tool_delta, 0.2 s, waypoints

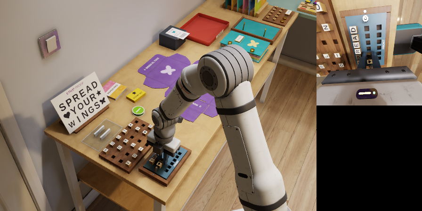R 36 948 731, 0 100 0, 84 0 -54, 15. Base. Camera 993, 1 68 73, 100 -2 0

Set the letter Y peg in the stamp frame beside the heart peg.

R501500504500500500510 B500500500
